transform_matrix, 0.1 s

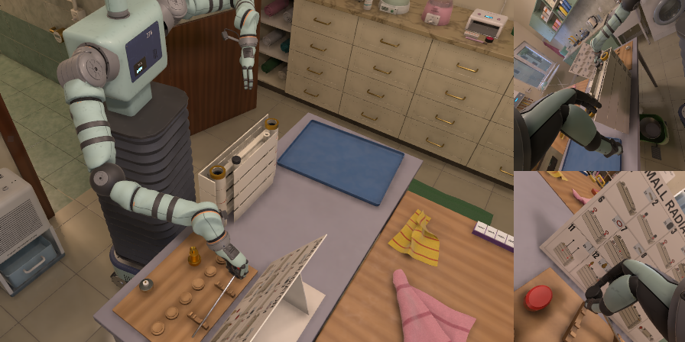R 567 -422 926, -1 -4 -100, 97 -24 0, 13, tips 13 22 105, 12 57 105, 5 37 57. L 354 166 1168, 0 0 -100, -50 87 0, 66, tips 13 1 104, 18 -79 106, 3 -78 106. Base. Camera 821 -1034 1968, -23 68 -69, 93 36 4
right matrix: 0.242 0.970 -0.011 0.567 0.970 -0.242 -0.037 -0.422 -0.038 -0.002 -0.999 0.926; gripper: 0.013; thumb: 0.013 0.022 0.105; index: 0.012 0.057 0.105; middle: 0.005 0.037 0.057
left matrix: -0.866 -0.501 -0.002 0.354 -0.501 0.866 -0.001 0.166 0.002 0.000 -1.000 1.168; gripper: 0.066; thumb: 0.013 0.001 0.104; index: 0.018 -0.079 0.106; middle: 0.003 -0.078 0.106
base: 0.000 0.000 0.000

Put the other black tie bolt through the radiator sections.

right matrix: 0.241 0.970 -0.019 0.565 0.969 -0.242 -0.054 -0.433 -0.057 -0.006 -0.998 0.956; gripper: 0.000; thumb: 0.013 0.026 0.104; index: 0.013 0.053 0.105
left gripper: 0.067; index: 0.017 -0.079 0.106
